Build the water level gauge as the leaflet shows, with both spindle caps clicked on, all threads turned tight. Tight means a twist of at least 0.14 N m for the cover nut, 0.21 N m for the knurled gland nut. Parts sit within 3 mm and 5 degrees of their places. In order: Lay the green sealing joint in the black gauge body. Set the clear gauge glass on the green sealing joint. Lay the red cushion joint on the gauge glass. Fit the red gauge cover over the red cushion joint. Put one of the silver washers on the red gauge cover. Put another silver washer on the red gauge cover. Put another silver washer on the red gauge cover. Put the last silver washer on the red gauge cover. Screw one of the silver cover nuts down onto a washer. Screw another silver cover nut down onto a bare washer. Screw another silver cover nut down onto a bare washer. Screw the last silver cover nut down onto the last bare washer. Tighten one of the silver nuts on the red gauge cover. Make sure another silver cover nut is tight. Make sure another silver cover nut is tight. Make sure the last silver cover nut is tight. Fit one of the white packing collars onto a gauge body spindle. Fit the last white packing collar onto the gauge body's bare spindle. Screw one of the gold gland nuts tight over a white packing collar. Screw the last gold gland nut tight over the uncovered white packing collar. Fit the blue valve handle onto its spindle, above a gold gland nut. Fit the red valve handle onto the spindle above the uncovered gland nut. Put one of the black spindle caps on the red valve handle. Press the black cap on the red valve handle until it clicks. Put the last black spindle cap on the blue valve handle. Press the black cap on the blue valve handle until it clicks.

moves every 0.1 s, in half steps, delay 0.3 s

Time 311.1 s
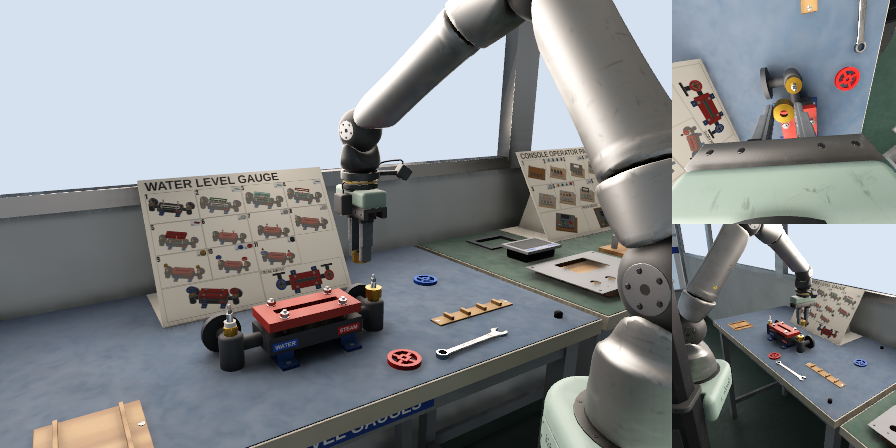C514 R510570464501600500549500413028e565464410

R400496433498432500500
R399496431498434500500
R402498433500436502500
R412502440500442502500
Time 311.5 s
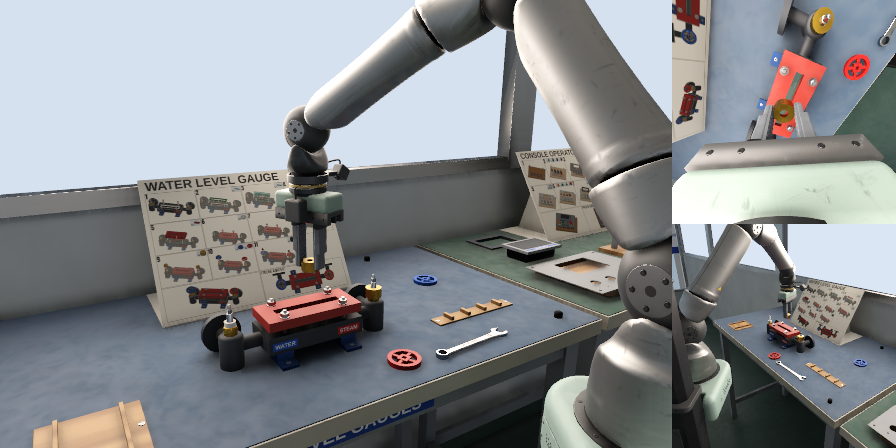C514 R487569449500600500586500449028e557467411

R427508450500450500500
R451518466500468500500
R474522482500484502500
R491514495500494502500
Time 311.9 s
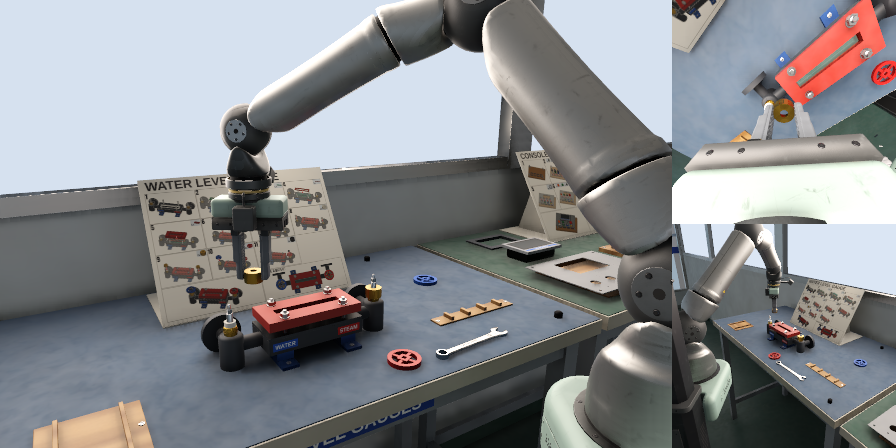C514 R466569434500600500600500496028e546474413

hold
hold
hold
hold
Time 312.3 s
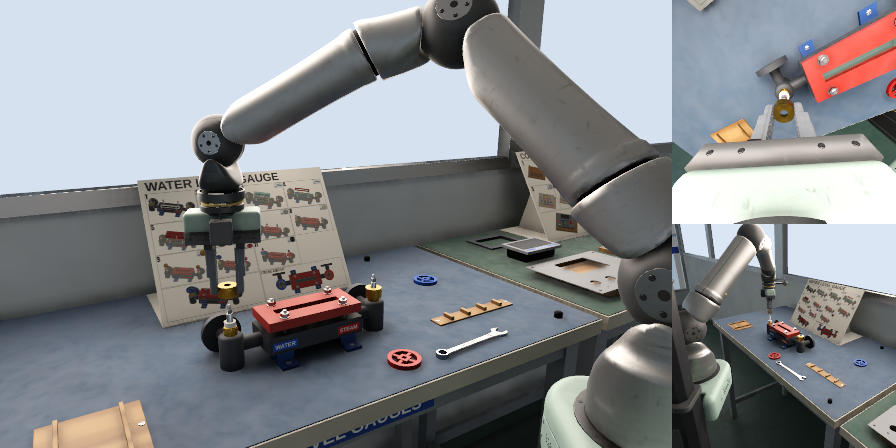C514 R459573429500600500599500513028e540478413

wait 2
R500514500
R500530500
R500542500
R500544498
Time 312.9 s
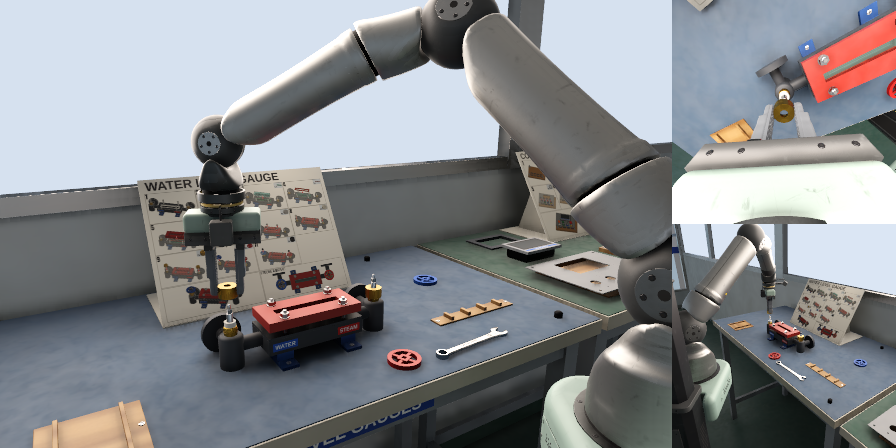C514 R459573429500600500599500513028e540478413

R500536498
R500524500
R502512502
hold
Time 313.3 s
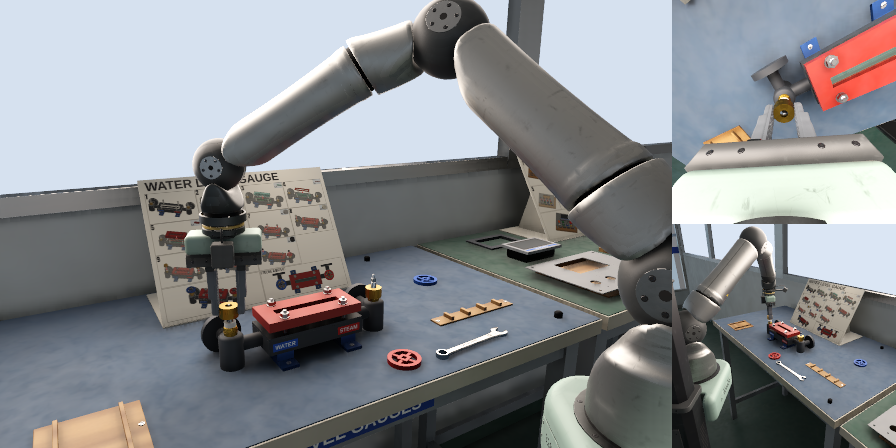C514 R459582429500600500599500513028e538481415

R500500500
hold
R500500500
R500506500
R500512500500504500500
R500510500500534500500
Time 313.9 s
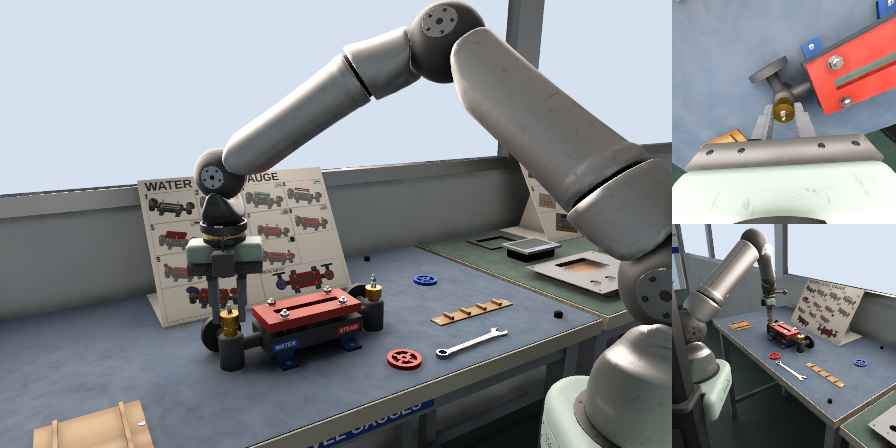C514 R459584429500600500599500513028e537482416

R500504500500568500500
R500502500500594500500
R500502500500608500500
R500504500500616500500e486492473
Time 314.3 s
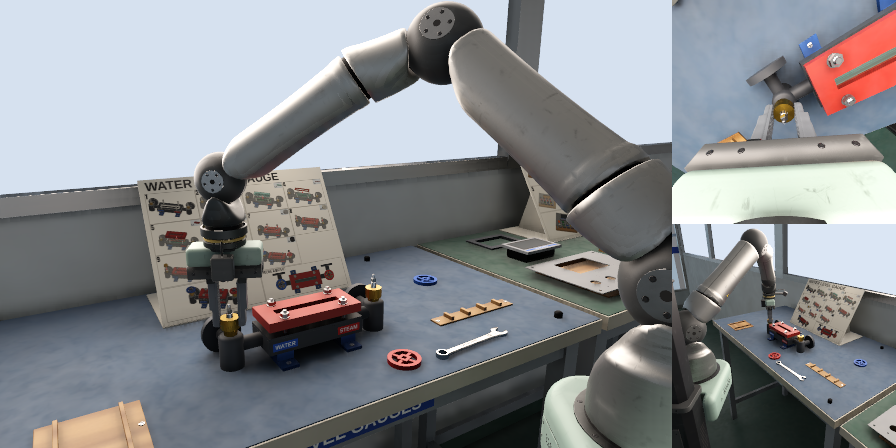C514 R459586429500600500600500502028e536482415

R500504500500616500500
R500502500500616500500
R500502500500616500500
R500504500500616500500
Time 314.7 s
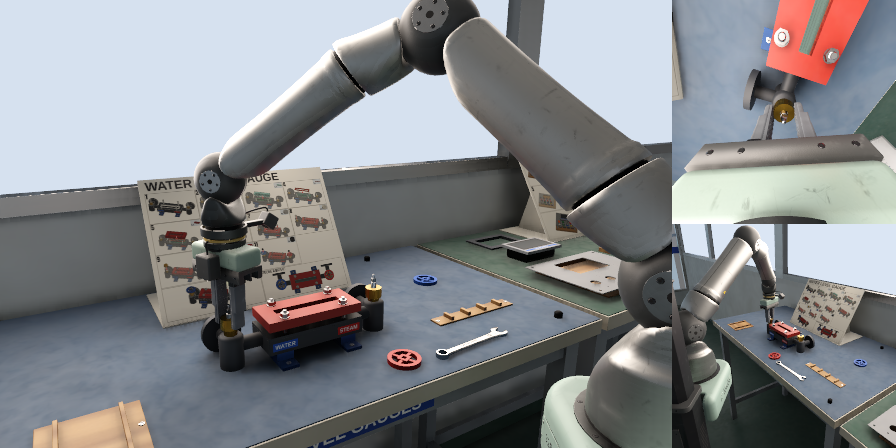C514 R459586429500600500572500430028e533480409

R500504500500616500500
R500504500500616500500
R500504500500616500500
R500504500500614500500
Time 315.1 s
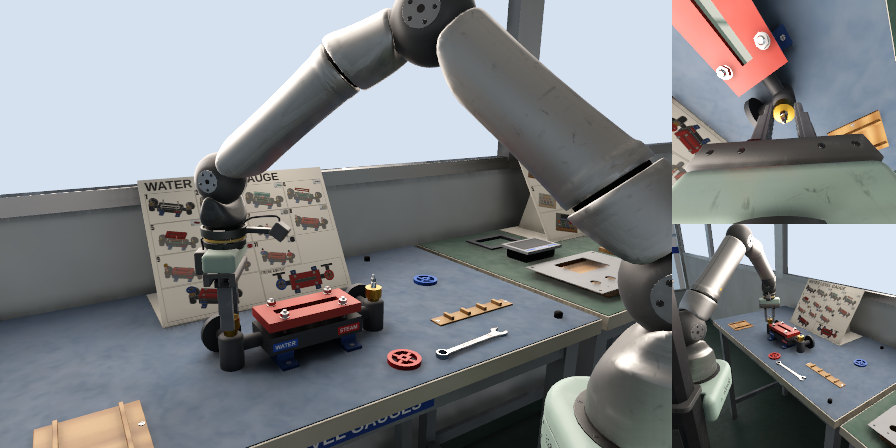C514 R459586429500600500491500400028e529478401

R500504500500614500500
R500504500500616500500
R500504500500616500500
R500504500500616500500e484504473
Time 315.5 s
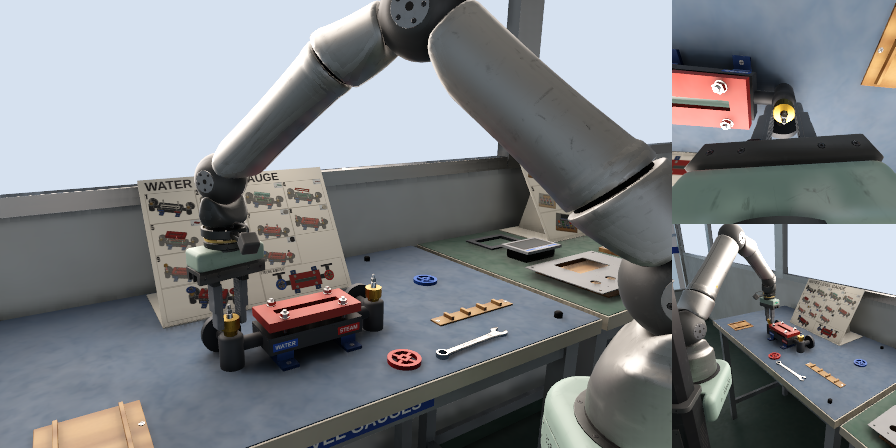C514 R459586429500600500417500444028e525477394

R500504500500616500500
R500504500500616500500
R500504500500614500500
R500504500500602500500
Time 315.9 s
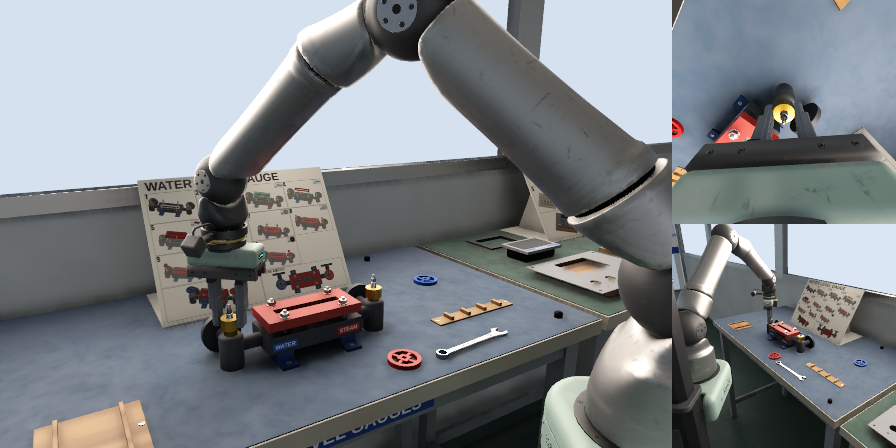C514 R459586429500600500404500529028e522478387

R500504500500590500500
R500502500500572500500
R500504500500550500510
R500502500500526500500
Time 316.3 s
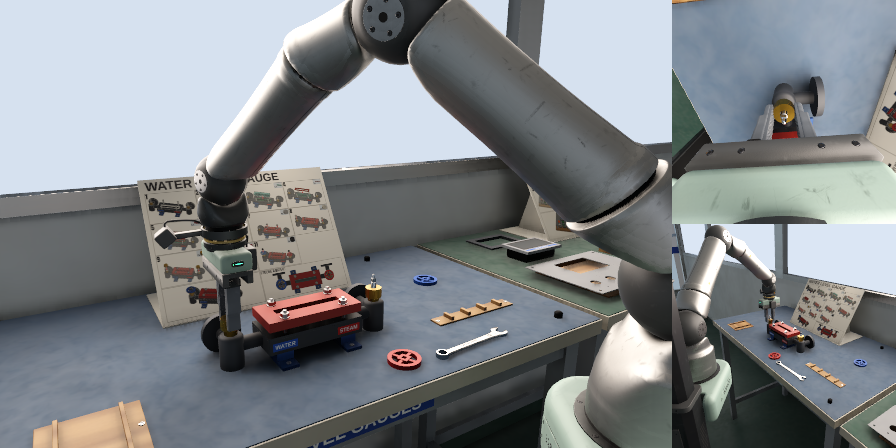C514 R459586429500600500458500591028e518479380

hold
R500502500500502500500
R500502500500494500500
R500500500500464500500
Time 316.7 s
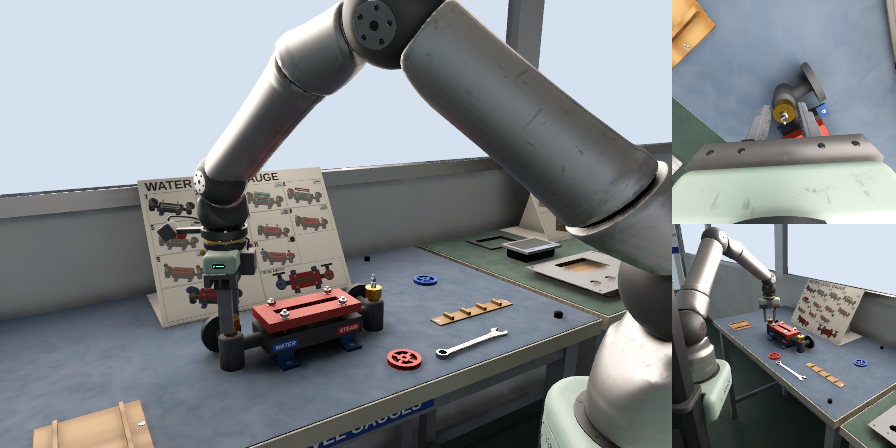C514 R459586429500600500497500600038e516480377

R500498500500432500500
R500500500500408500500
R500500500500392500500
R500500500500386500500
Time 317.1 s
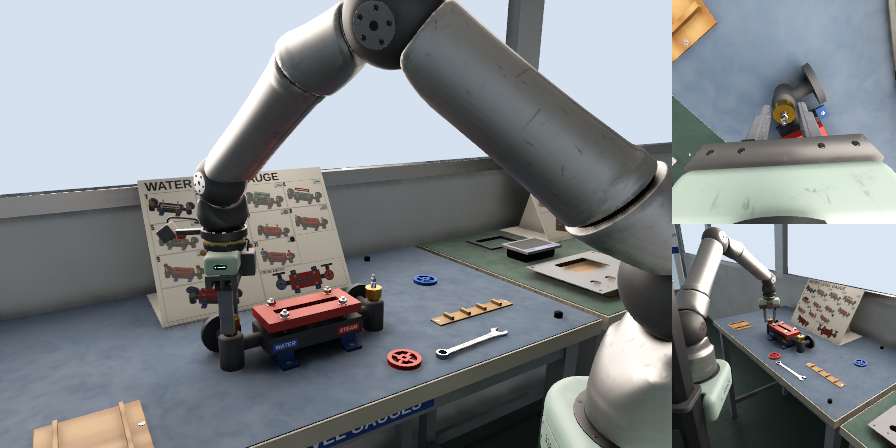C514 R459587429500600500486500599038e516480378

R500500500500386500500
R500500500500386500500e520496538
R500500500500384500500
R500498502500386500500
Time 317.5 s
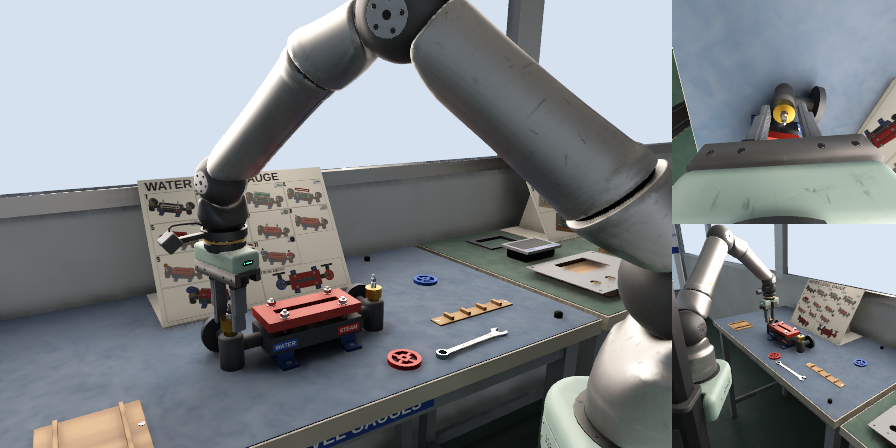C514 R459587429500600500420500560038e520478384

R500500500500386498500
R500500500500386498500
R500500498498386500500
R500500500498384500500
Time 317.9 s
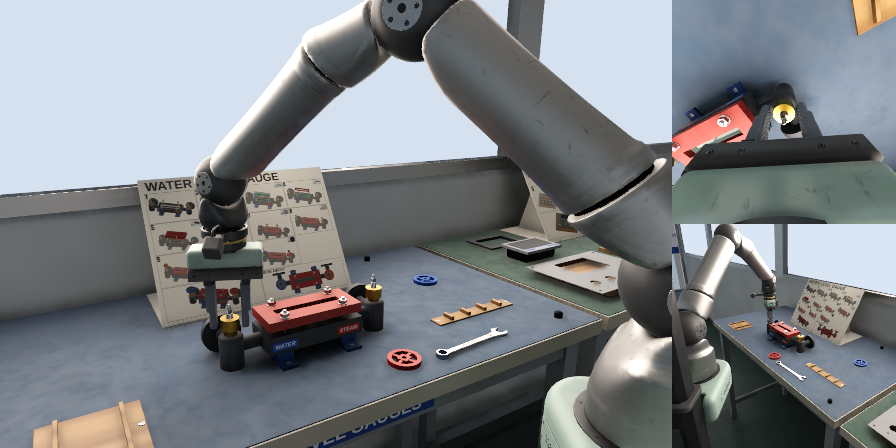C514 R459587429500600500403500476038e524477392

R500502500500386500500
R500500500500386500500
R500500500500386500500
R500500500500386500500e520508538
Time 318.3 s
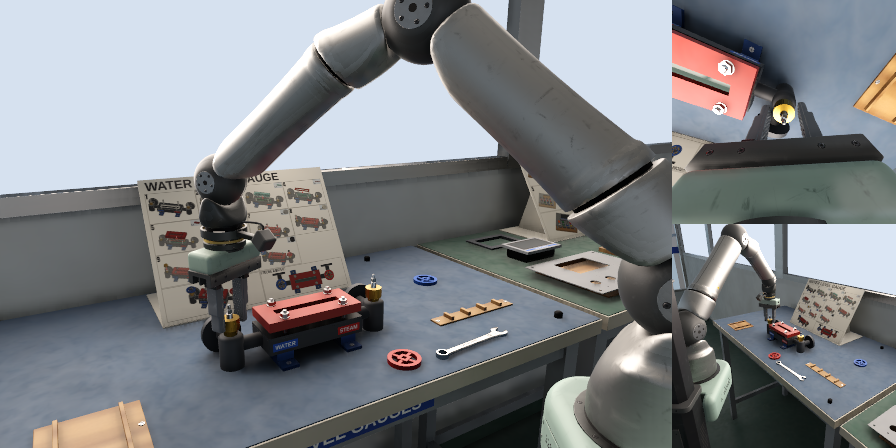C514 R459586429500600500457500410038e528478398

R500500500500384500500
R500500502500384500500
R500500500500386500500
R500500500500386500500
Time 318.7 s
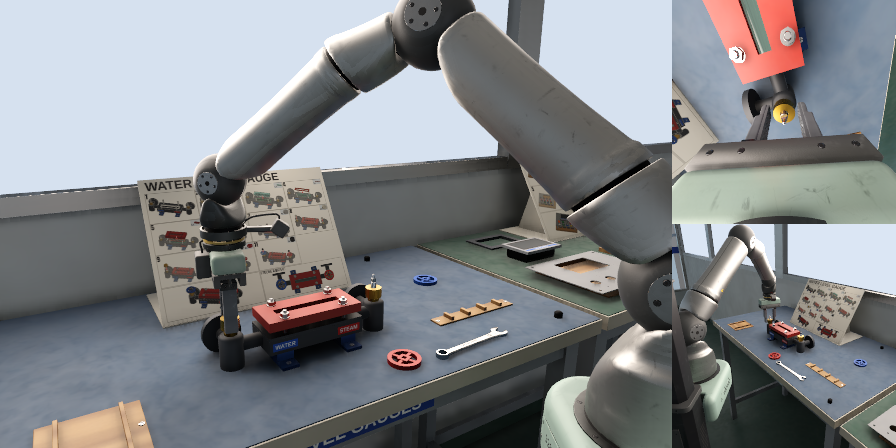C514 R459587429500600500542500409038e531479406

R500500500500388500500
R500500500500398500500
R500502500498412500500
R500500500498430500500
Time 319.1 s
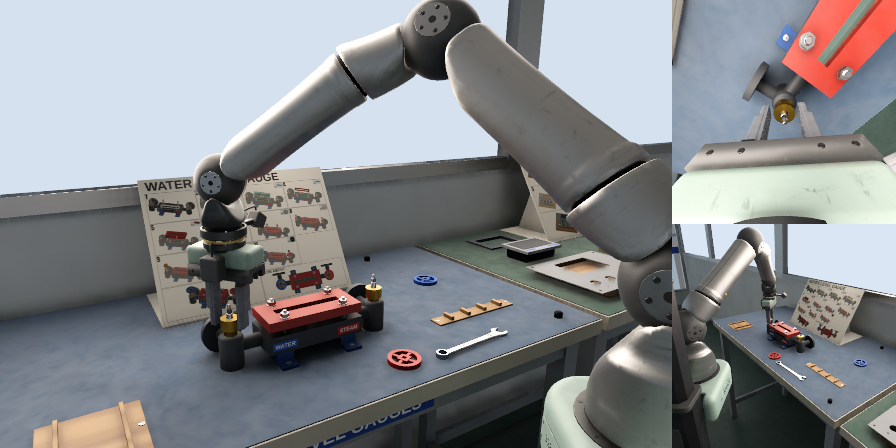C514 R459586429500600500597500475038e535482413

R500500500500450500462
R500500498500472500500
hold
hold
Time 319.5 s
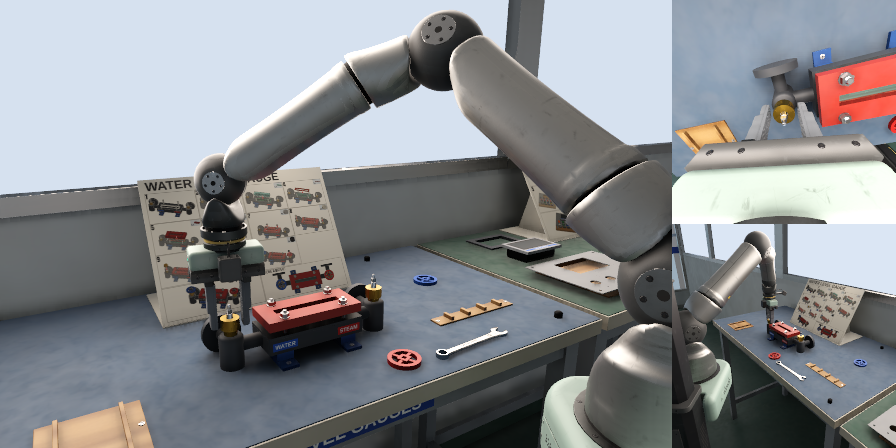C514 R459586429500600500591500542038e538485419

hold
hold
R500502500500534500500
R500502500500572500500
R500502500500594500500e490488477
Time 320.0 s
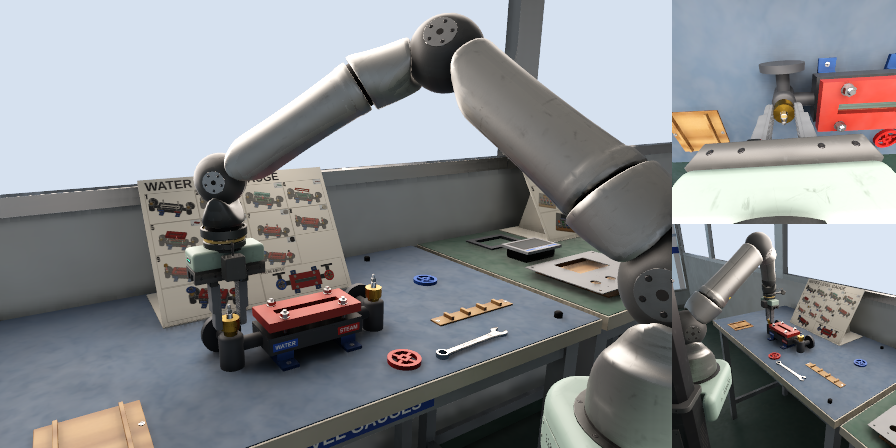C514 R459586429500600500585500553028e538485420

R500502500500608500500
R500502500500614500500
R500502500500616500500
R500502500500616500500
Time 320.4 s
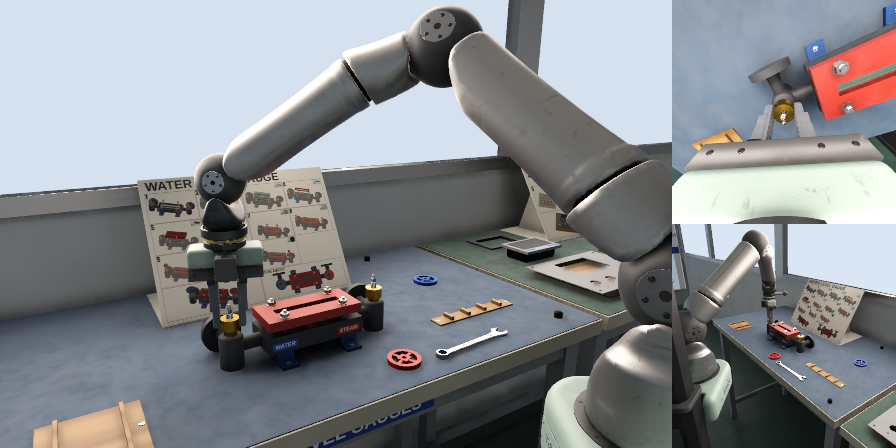C514 R459586429500600500600500509028e536483416

R500500500500614498500
R498500500500614498500
R498500500500616500500
R498500500500616500500e486494473
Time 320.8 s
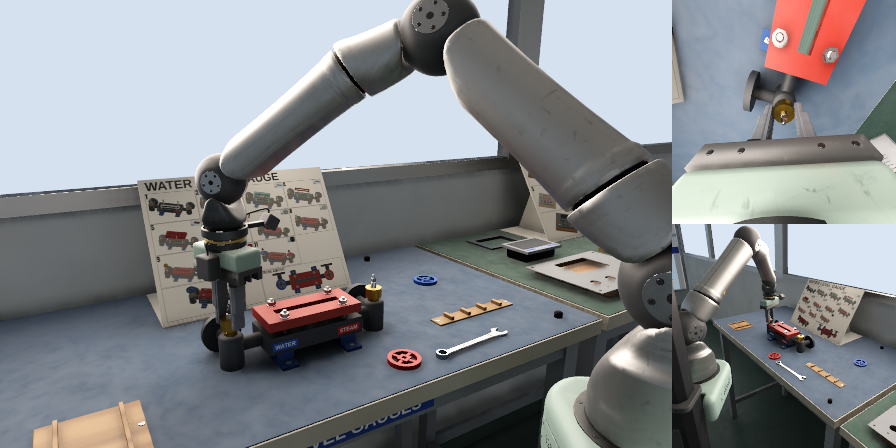C514 R459586429500600500570500429028e533480408

R498500500500614500500
R498500500500614500500
R498500500500616500500
R498500500502616500500
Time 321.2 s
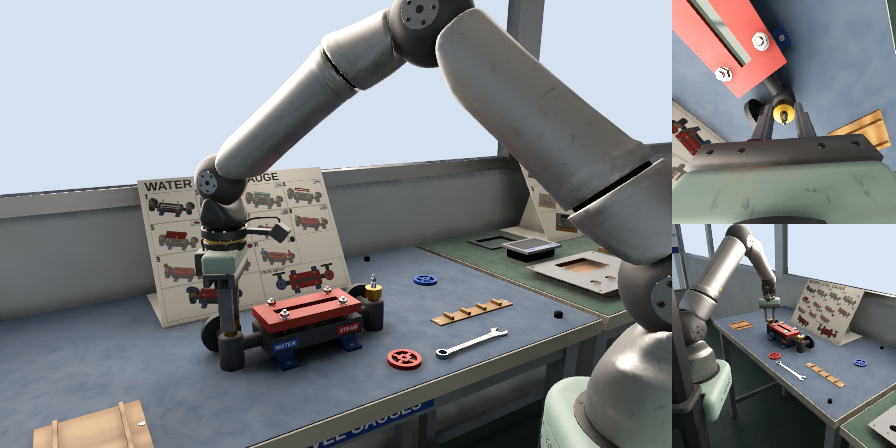C514 R459586429500600500490500401028e529478401

R498500502502614500500
R498500502500614500500
R500500502500616500500
R500500502500616500500
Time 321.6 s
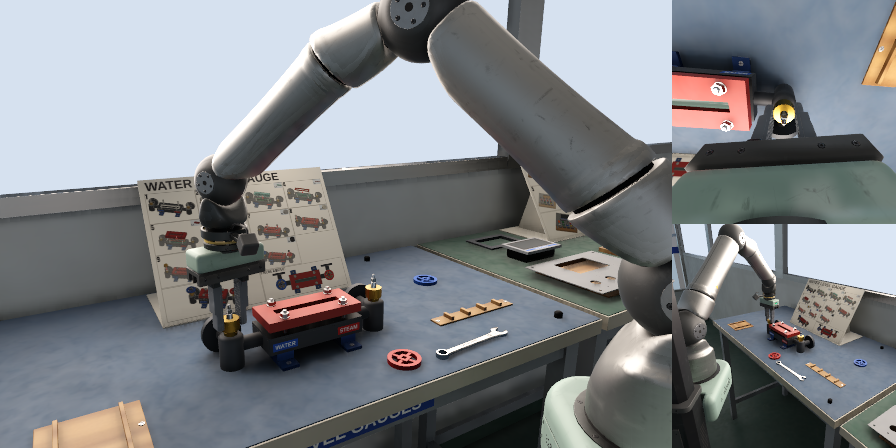C514 R459587429500600500416500445028e525477394

R500500502500614500500
R500500502500614500500e484506473
R500500502500612498500
R500500502500604498500
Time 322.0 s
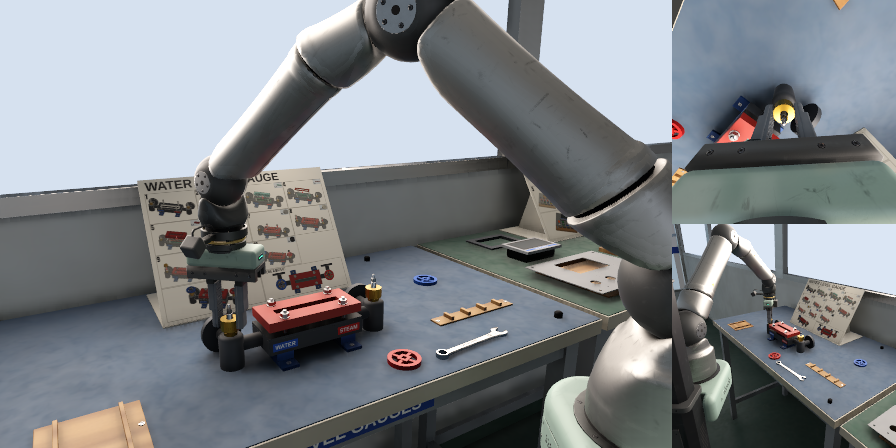C514 R459587429500600500405500530028e521478387

R500500500500590500500
R500500500500568500500
R500500500500550500510
R500498500500528500500
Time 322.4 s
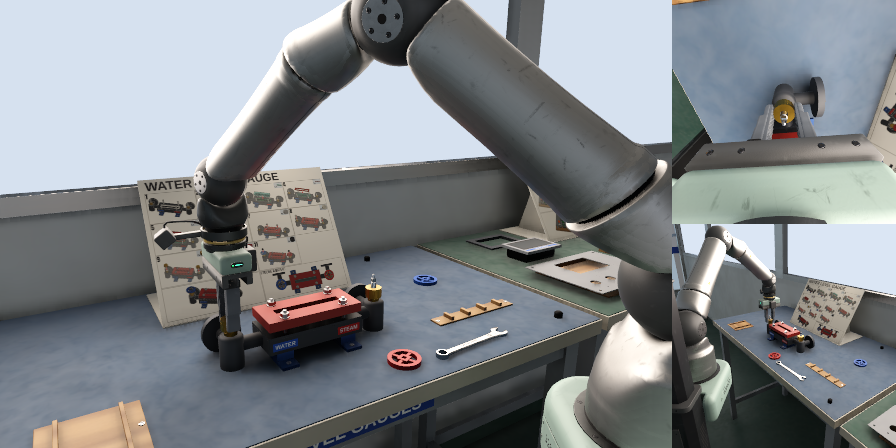C514 R459587429500600500459500591028e517479380

hold
hold
R500502502500494498500
R500502500500466498500
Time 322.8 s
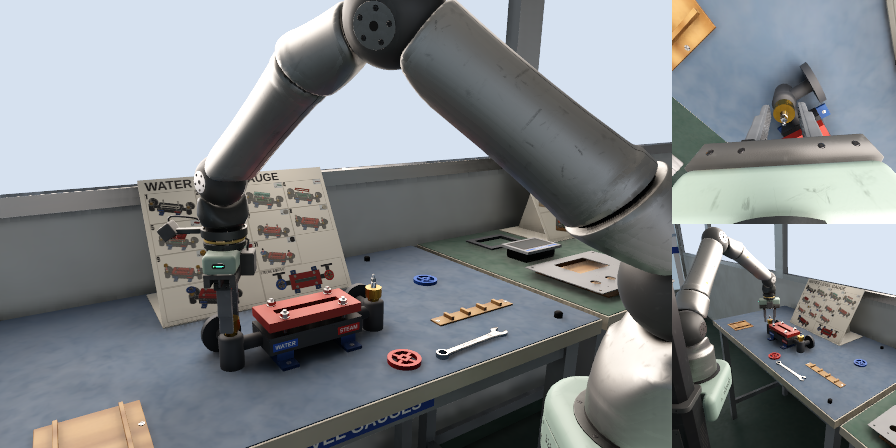C514 R459586429500600500497500600038e516480377

R502502500500432500500
R502500500500406500500
R500498500500392500500
R498498500500386500500
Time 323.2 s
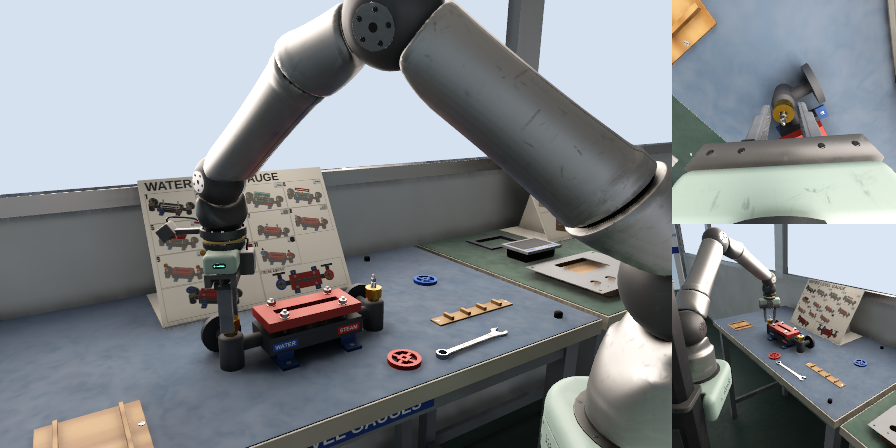C514 R459587429500600500487500599038e516480378

R500500500500386500500
R500502500498384500500e522494540
R500500500498384500500
R500498502500386500500
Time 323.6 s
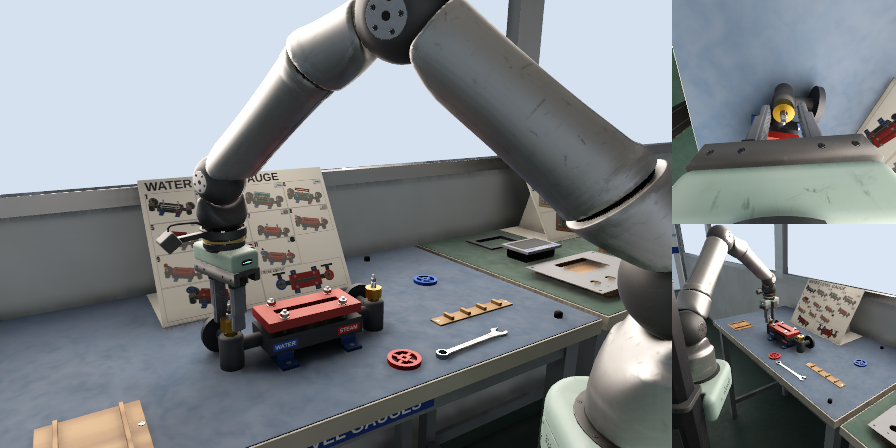C514 R459586429500600500420500560038e519478384

R500500498500386500500
R500500498500386500500
R500500500500386500500
R500500500498386500500
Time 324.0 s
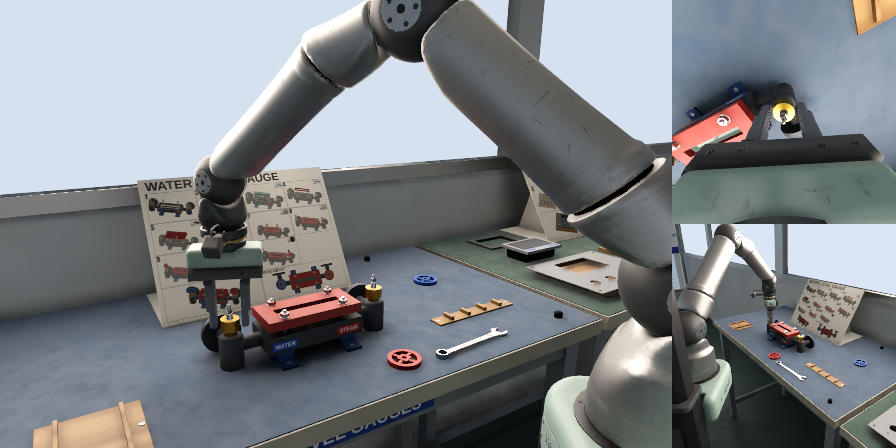C514 R459586429500600500403500476038e524477392

R500502500498384500500
R500500500500384500500
R500500500500386500500
R500500500500386500500
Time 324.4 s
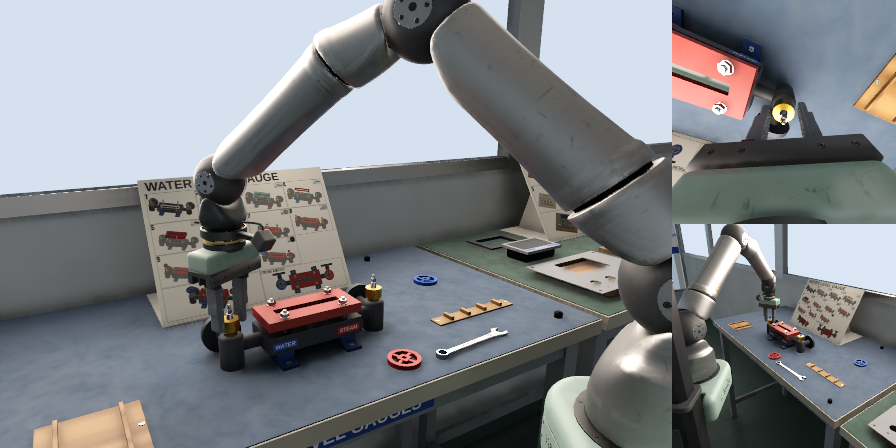C514 R459586429500600500456500410038e528478398

R500500500500386500500e520510538
R502500500500384500500
R500500502500386500500
R500502500500386500500
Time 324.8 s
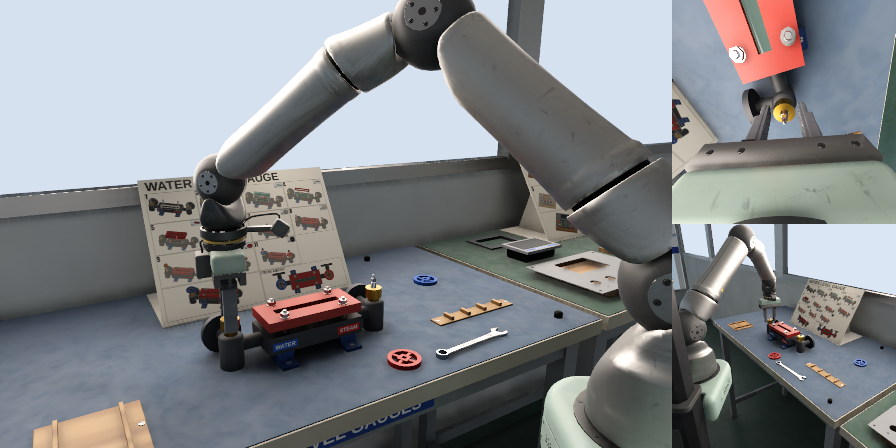C514 R459586429500600500542500409038e531479405

R500502500500388500500
R500500500500398500500
R500500498500412500500
R500500500500430500500
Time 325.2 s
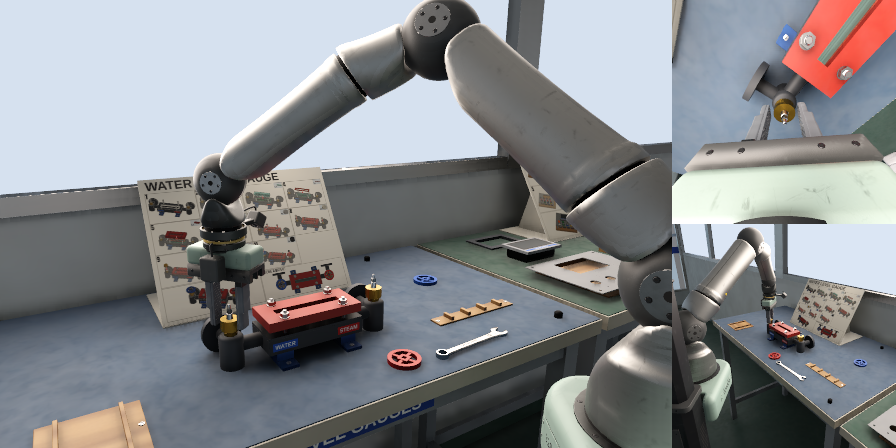C514 R459587429500600500597500475038e535482413

R500500500498450500462
R500500500498474500500
R500500500500492500500
hold
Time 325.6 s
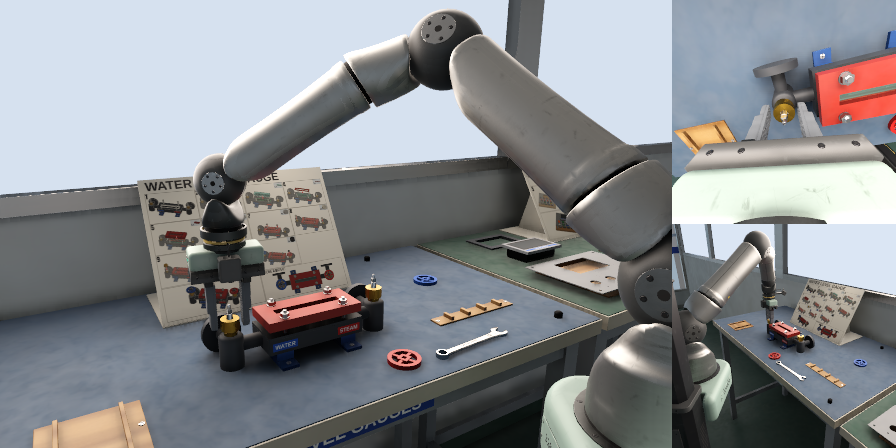C514 R459587429500600500591500542038e537484419

hold
hold
R500500500500534500500
R500500500500572500500
R500500500500596500500
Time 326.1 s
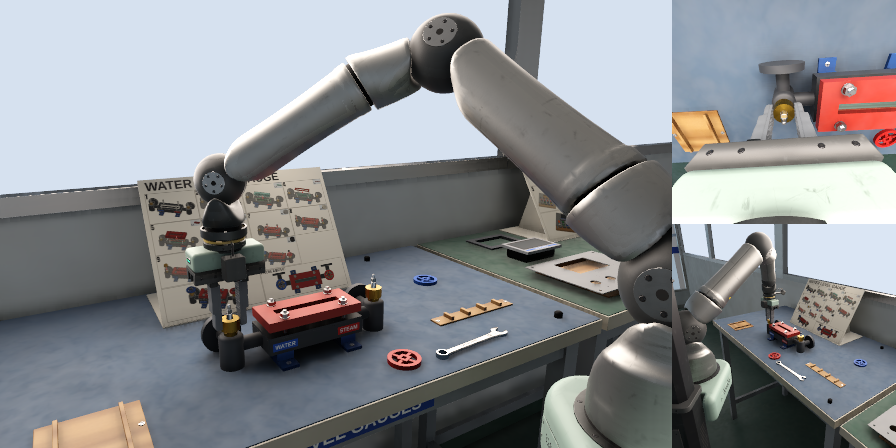C514 R459587429500600500585500552029e538485420

R500500500500608500500e488486473
R500500500502614500500
R500500500502614500500
R500500500500614500500
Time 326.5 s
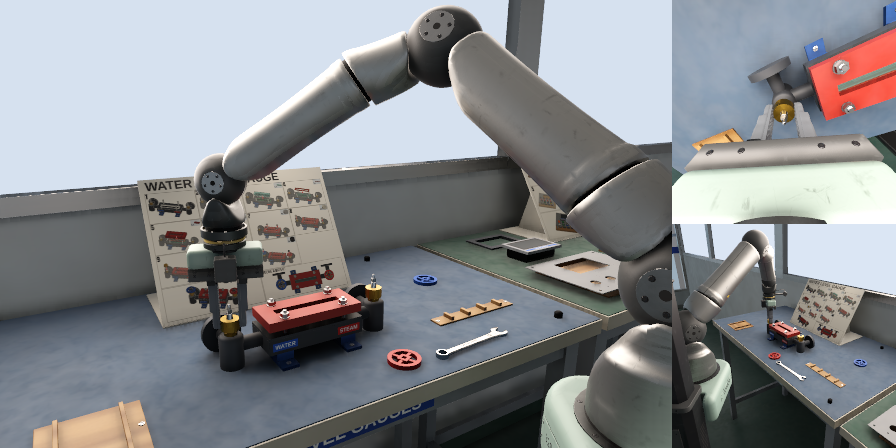C514 R459587429500600500600500509029e536483416

R500500500500614500500
R500500500500616500500
R500500500500616500500
R500500500500614500500
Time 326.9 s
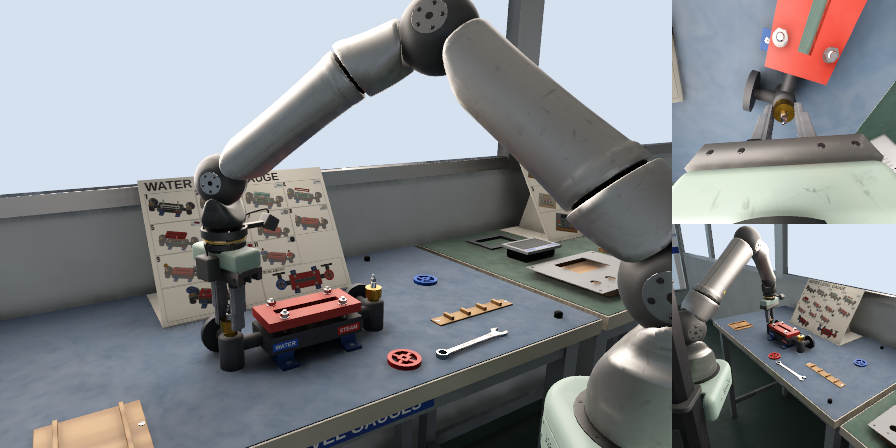C514 R459587429500600500571500429029e533480409

R500500500500614498500
R500500500500614498500e486498473
R500500500500616500500
R500498500502616500500
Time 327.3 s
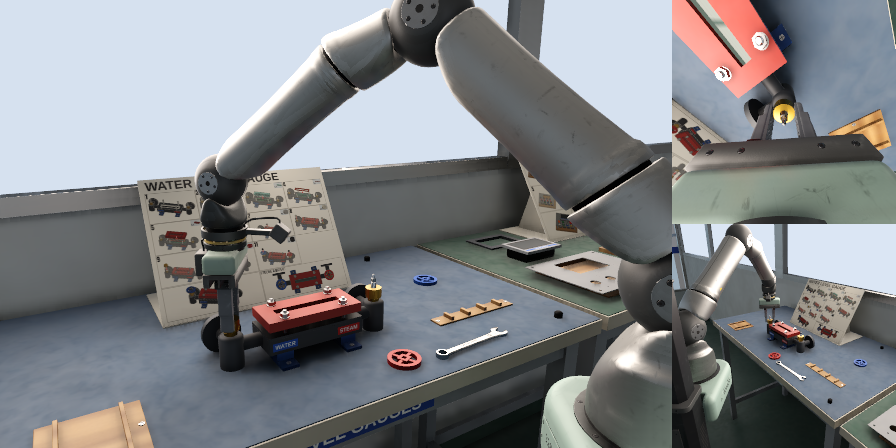C514 R459587429500600500490500401029e529478401

R500498500502614500500
R500498500500614500500
R500498500500614500500
R500498500500616500500
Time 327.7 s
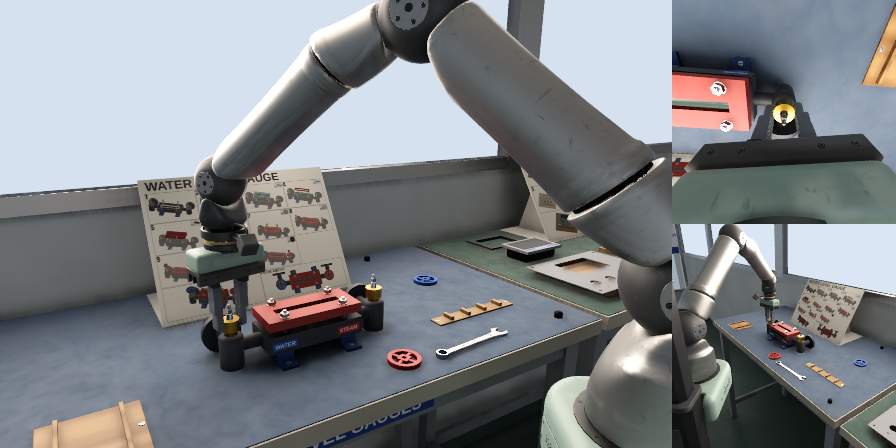C514 R459587429500600500416500445029e525477394

R500498500500616500500
R500498500500614500500
R500498500500612498500
R500498500500604498500
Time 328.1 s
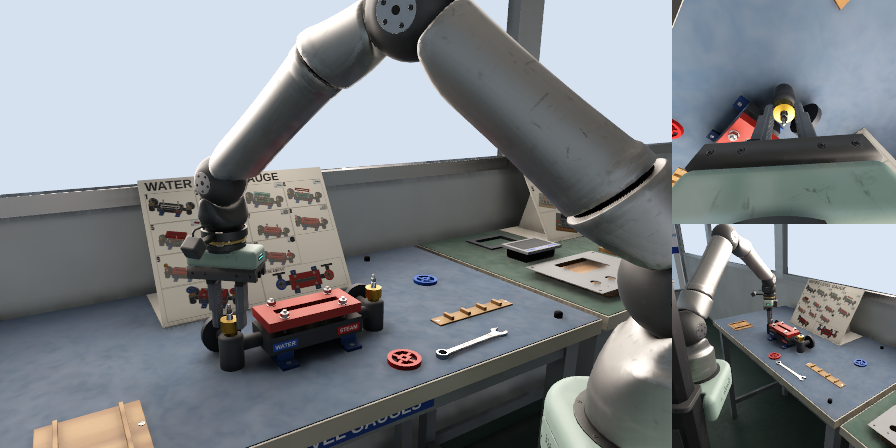C514 R459587429500600500404500530029e521478387

R500498500500590500500e488506481
R500498500500570500500
R500498500500550500510
R500498500500528500509
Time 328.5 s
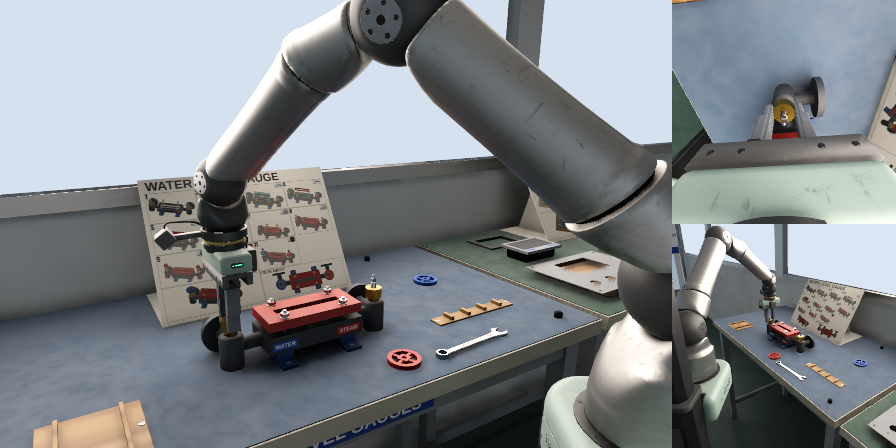C514 R459587429500600500459500591029e517479380

R500500500500502500500
R500502502500466500500
R500500500500432500500
R500500500500406500500
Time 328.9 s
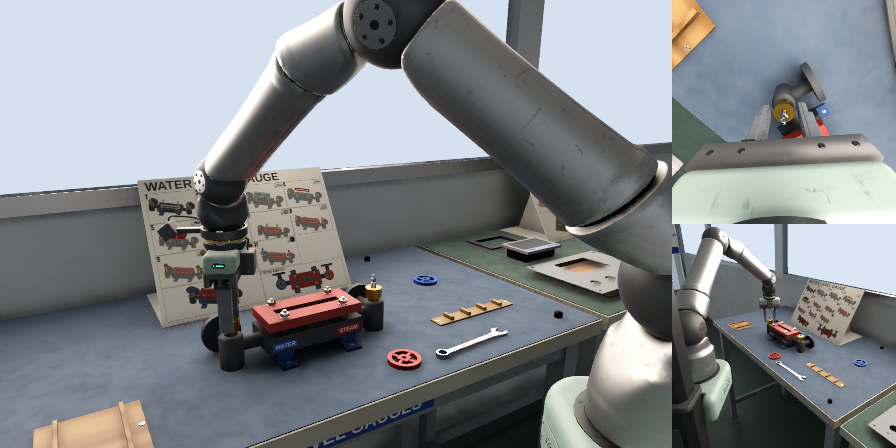C514 R459586429500600500498500600038e516480377

R502500500500392500500
R502500500500386500500
R500500500500386500500
R500500500500386500500
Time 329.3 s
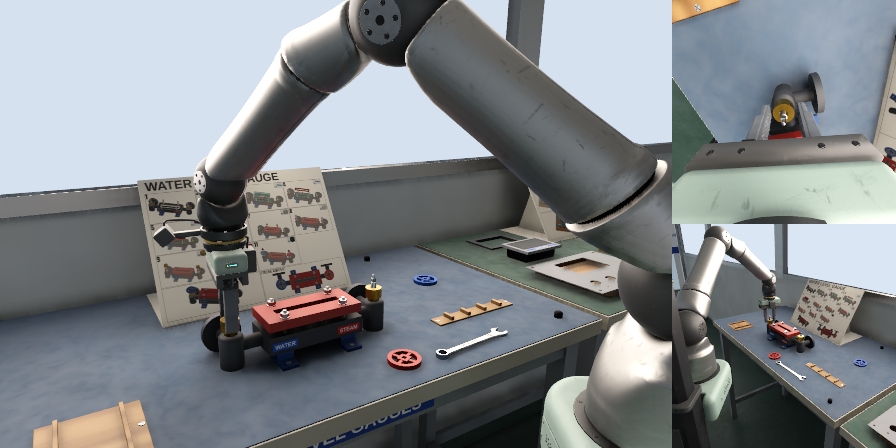C514 R459587429500600500453500588038e518479381

R500500500500384500500
R500500500500384500500
R500500500500386500500
R500500500500386500500e520500538
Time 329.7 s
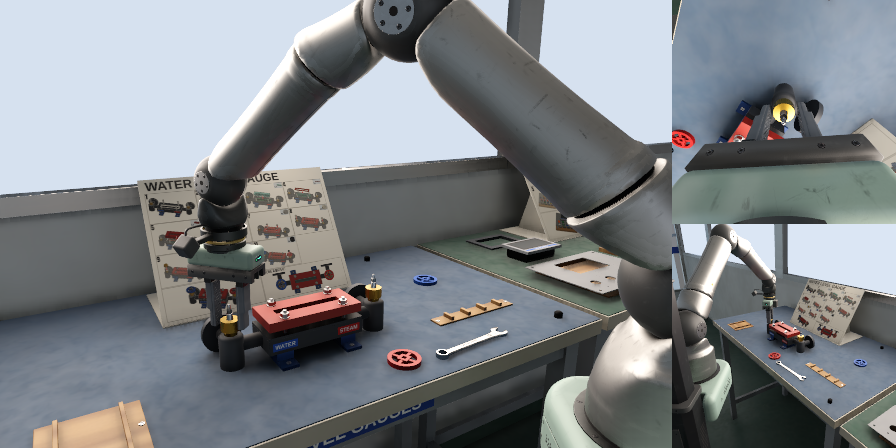C514 R459587429500600500402500521038e522478388

R500500500500386500500
R500500502500386500500
R500500500500386500500
R500500500500384498500
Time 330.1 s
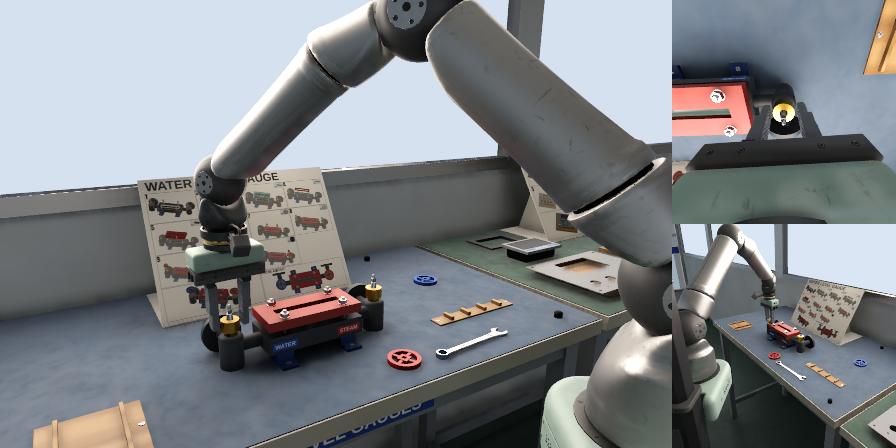C514 R459587429500600500422500437038e526477395

R500500500500384498500
R500500500498386500500
R500500500498386500500
R500500500500386500500
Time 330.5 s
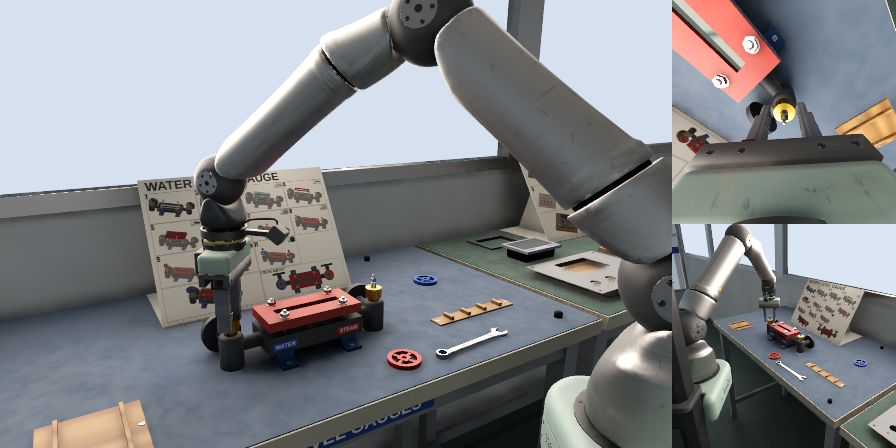C514 R459586429500600500500500400038e529478402

R500500498500386500500
R500502500500386500500e520516538
R500502500500386500500
R500500500500396500500
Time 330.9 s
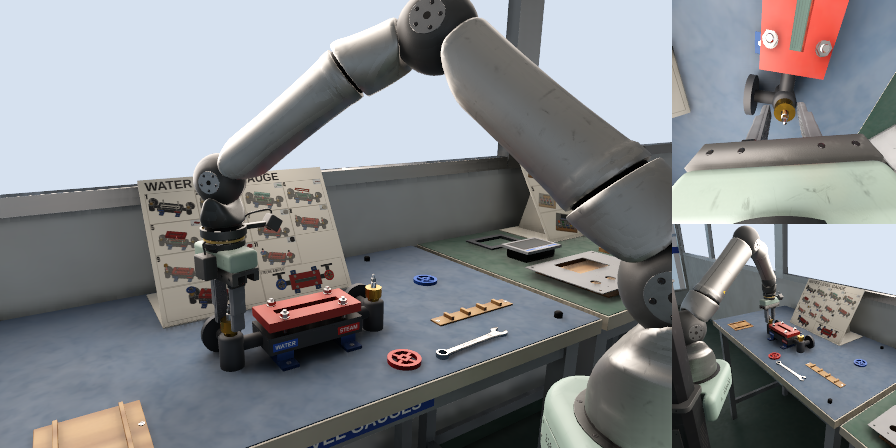C514 R459586429500600500577500436038e533480409

R500500498498412500500
R500500500498432500500
R500500502500450502462
R500500500500472500500
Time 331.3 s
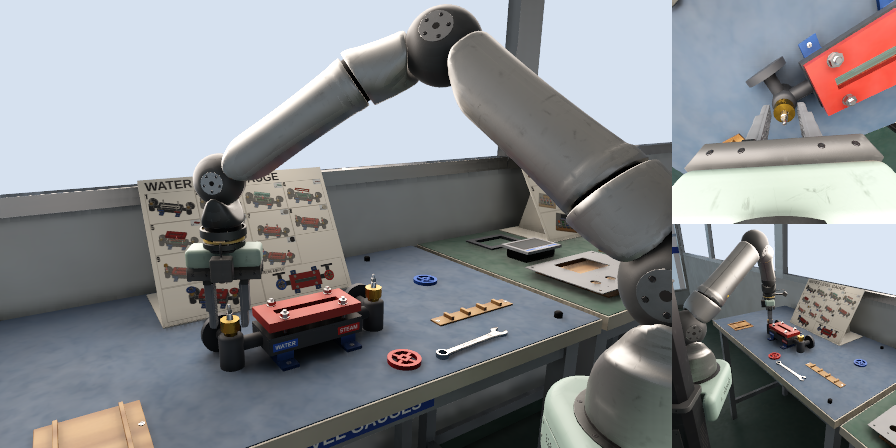C514 R459587429500600500599499515038e536484417

R500500500500492500500
hold
hold
hold
